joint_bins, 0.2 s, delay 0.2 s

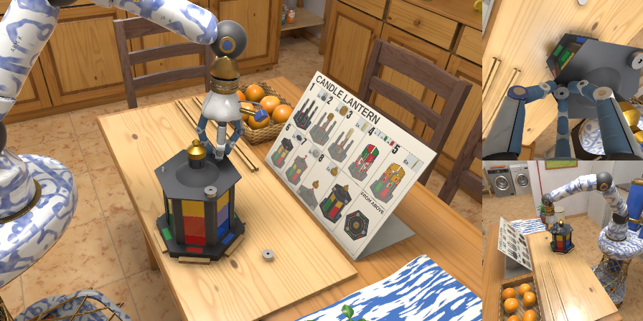R joints 10 35 -40 89 17 69 145, 423 -308 204, -13 -1 -99, -94 31 12, 23, tips 0 -20 146, 15 9 146, -18 11 146. Torso joints 500. Base. Camera -147 -806 763, 63 48 -61, 62 -78 3

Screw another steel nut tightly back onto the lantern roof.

132 120 139 131 117 123 80 46 128 128 128 128 128 128 128 128 128 128 128 128 128
